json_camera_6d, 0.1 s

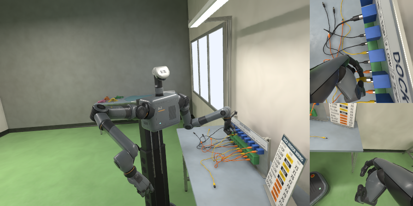R -61 456 1005, -1 81 59, 83 34 -44, 12, tips 18 26 107, 26 66 109, 6 44 75, -13 40 67. L 676 277 1646, 41 78 -48, 27 -61 -75, 1, tips 14 -32 108, 24 -53 110, 6 -45 64, -14 -42 57. Base. Camera 849, -9 -97 -22
{"right": {"position": [-0.061, 0.456, 1.005], "rotation": [0.555, -0.487, 0.674, 0.832, 0.338, -0.441], "gripper": 0.012, "thumb": [0.018, 0.026, 0.107], "index": [0.026, 0.066, 0.109], "middle": [0.006, 0.044, 0.075], "ring": [-0.013, 0.040, 0.067]}, "left": {"position": [0.676, 0.277, 1.646], "rotation": [0.873, -0.178, 0.454, 0.267, -0.605, -0.750], "gripper": 0.001, "thumb": [0.014, -0.032, 0.108], "index": [0.024, -0.053, 0.110], "middle": [0.006, -0.045, 0.064], "ring": [-0.014, -0.042, 0.057]}, "base": [0.000, 0.000, 0.000]}

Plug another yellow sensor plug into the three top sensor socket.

{"right": {"position": [-0.061, 0.456, 1.005], "rotation": [0.555, -0.487, 0.674, 0.832, 0.338, -0.441], "gripper": 0.013, "thumb": [0.018, 0.026, 0.107], "index": [0.026, 0.067, 0.109], "middle": [0.006, 0.044, 0.074], "ring": [-0.013, 0.040, 0.068]}, "left": {"position": [0.680, 0.270, 1.641], "rotation": [0.866, -0.234, 0.441, 0.215, -0.623, -0.752], "gripper": 0.000, "thumb": [0.020, -0.053, 0.096], "index": [0.022, -0.032, 0.093], "middle": [0.006, -0.045, 0.063], "ring": [-0.013, -0.042, 0.057]}, "base": [0.000, 0.000, 0.000]}
